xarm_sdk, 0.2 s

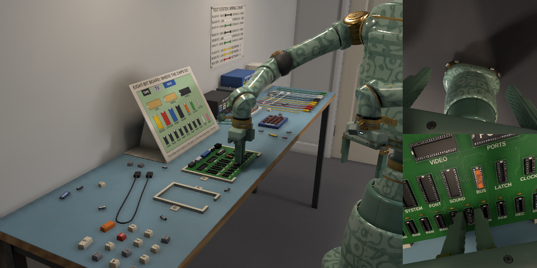R 578 -252 24, 0 -1 -100, -86 -51 0, 14. L 400 95 94, 1 0 -100, -1 -100 0, 110. Base. Camera 1337 756 574, -48 -81 -34, -86 51 0
right.set_servo_cartesian([578.4, -252.2, 24.4, 180.0, -0.4, -59.3])
right.set_gripper_position(111)
left.set_servo_cartesian([399.6, 95.5, 94.2, 179.8, -0.5, -0.7])
left.set_gripper_position(850)
base.move(0.0, 0.0, 0.0)

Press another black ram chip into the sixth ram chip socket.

right.set_servo_cartesian([578.1, -252.0, 24.0, 180.1, -0.4, -59.2])
right.set_gripper_position(165)
left.set_servo_cartesian([399.1, 95.8, 94.8, 179.9, -0.6, -0.7])
base.move(-0.2, 0.0, 0.0)
